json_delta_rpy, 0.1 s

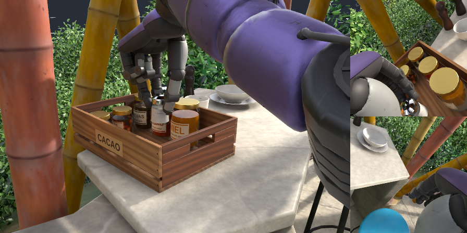R 660 62 237, 0 0 -100, 100 0 0, 168, tips 26 -18 216, 37 182 218, 7 183 219, -22 184 213, -49 181 180. L 703 830 165, 0 0 -100, -94 -34 0, 37, tips 27 -50 217, 42 -112 219, 10 -114 219, -18 -75 98, -39 -74 89. Camera -56 1004 392, 91 -26 -32, -27 -96 1

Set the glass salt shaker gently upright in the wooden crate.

{"left": {"position": {"x": 0.3, "y": 0.5, "z": -15.7}, "grip": 0.13}}
